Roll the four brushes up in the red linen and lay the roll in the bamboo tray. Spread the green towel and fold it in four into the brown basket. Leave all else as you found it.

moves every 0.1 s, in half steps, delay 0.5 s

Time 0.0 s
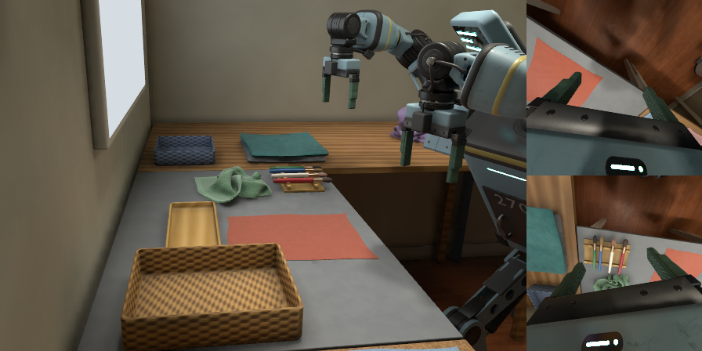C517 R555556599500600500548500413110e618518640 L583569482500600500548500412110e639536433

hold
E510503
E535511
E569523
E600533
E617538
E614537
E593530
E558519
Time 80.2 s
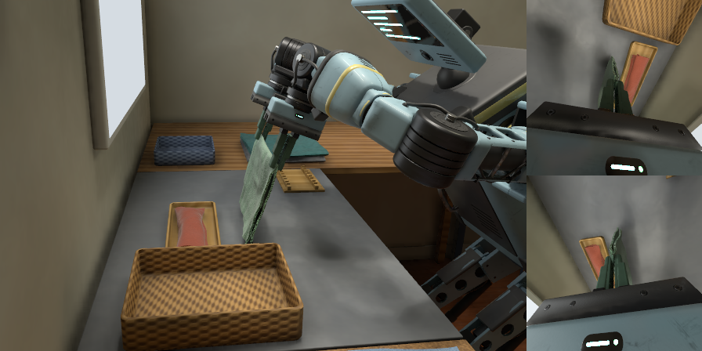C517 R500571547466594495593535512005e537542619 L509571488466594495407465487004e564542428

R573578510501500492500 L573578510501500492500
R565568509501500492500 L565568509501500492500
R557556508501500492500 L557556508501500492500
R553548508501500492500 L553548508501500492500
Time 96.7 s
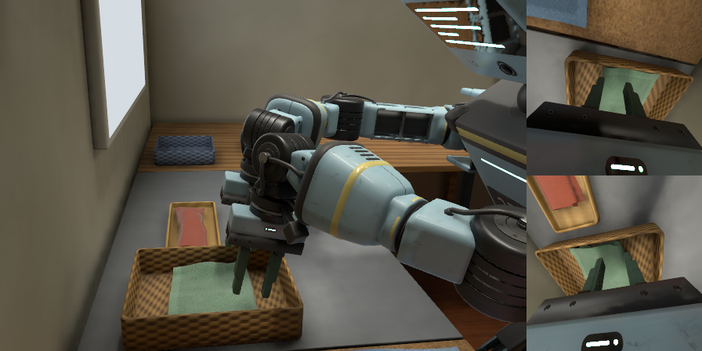C517 R491595455479598497597521513035e543548521 L497595414479598497403479487035e566557367

R535464583501500496500e526488578 L552464461500500498500e534464454
R535464585e530490575 L552464461501500496500e538470455
R529468572e530490565 L545468466e533472464
R517484541500500498500 L525482481e521482479
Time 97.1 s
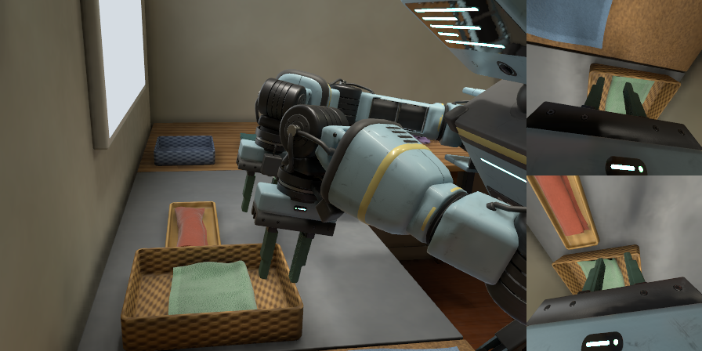C517 R498585471480598497597520513035e545544539 L508585406481598497403481487035e571554357

L507496493
R498500500
hold
hold
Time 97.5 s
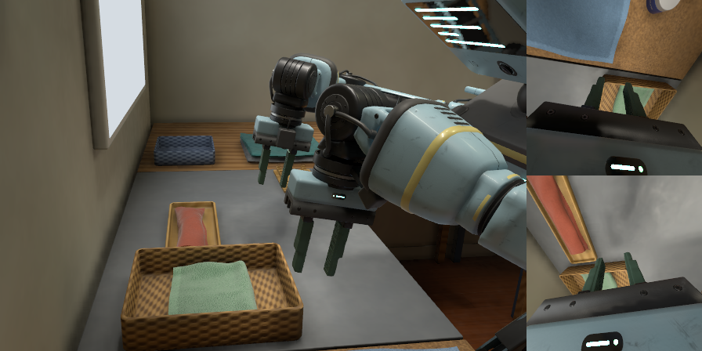C517 R506577489482598497598518513035e551541557 L519577398482598497403482487035e579548346

hold
hold
L500500500
hold
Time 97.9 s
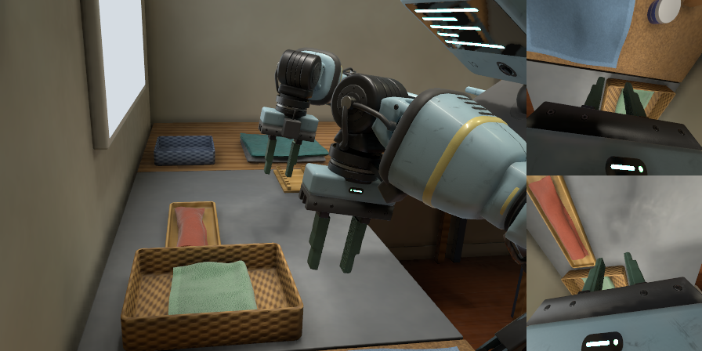C517 R508575494483599497598517513035e553541561 L522575395483598498402483487035e582545343

hold
hold
hold
hold
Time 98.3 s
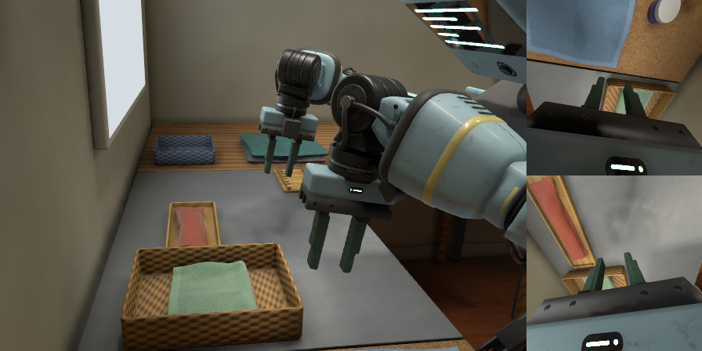C517 R508575494483599497598517513035e553541561 L522575395483598498402483487035e582545343

hold
hold
hold
hold
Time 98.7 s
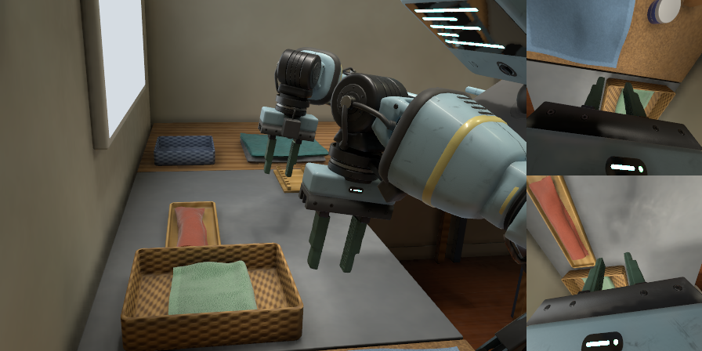C517 R508575494483599497598517513035e553541561 L522575395483598498402483487035e582545343

hold
hold
hold
hold
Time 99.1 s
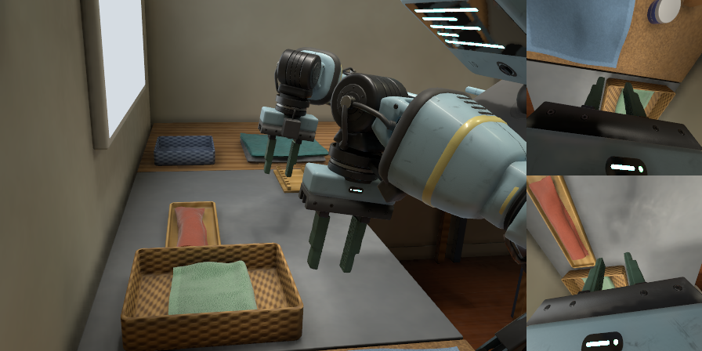C517 R508575494483599497598517513035e553541561 L522575395483598498402483487035e582545343

done
